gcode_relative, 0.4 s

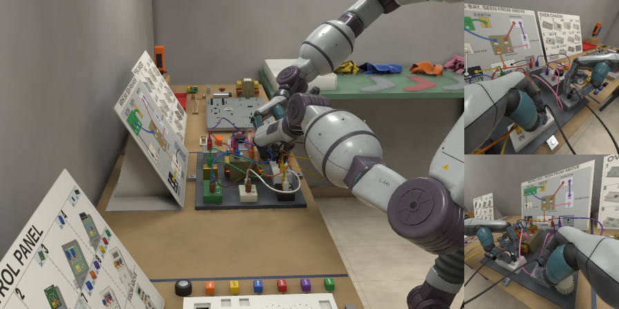R 461 -392 66, -14 69 -71, 98 19 -1, 0, tips 21 44 153, 25 71 154, 9 55 79. L 465 -273 64, -24 -50 -83, -94 34 7, 0, tips 20 -44 152, 25 -71 154, 9 -55 80. Base. Camera 658 1147 582, -4 -94 -34, -100 5 0

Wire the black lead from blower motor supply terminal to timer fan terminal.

T1 G91 G1 X0.0 Y0.0 Z0.0 A0.0 B0.0 C0.0 S2.3
T1 M100 (thumb) 0.3 -5.0 0.7
T1 M100 (index) 0.0 5.2 0.5
T2 G91 G1 X0.0 Y0.0 Z0.0 A0.0 B0.0 C0.0 S13.3
T2 M100 (thumb) -0.4 13.5 2.8
T2 M100 (index) -2.6 -14.9 2.8
T2 M100 (middle) 0.1 2.1 6.8
